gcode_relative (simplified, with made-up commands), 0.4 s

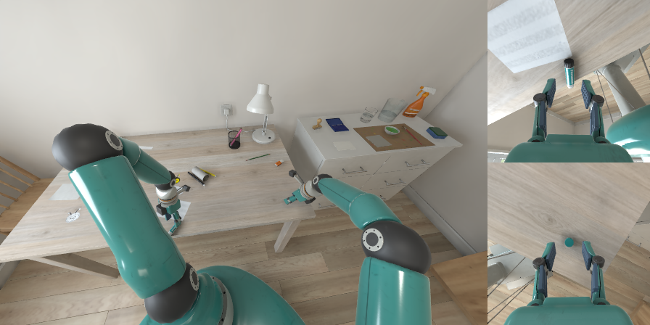R 586 110 63, 10 38 -92, 96 -27 0, 48. L 175 473 62, -24 -2 -97, 10 -100 0, 46. Camera 124 47 751, 54 41 -73, 60 -80 0

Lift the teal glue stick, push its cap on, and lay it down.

T1 G91 G1 X2.6 Y6.0 Z-31.8 A0.0 B0.1 C-0.5 S33.1
T2 G91 G1 X-4.6 Y-1.8 Z-31.1 A0.0 B0.1 C5.7 S32.9
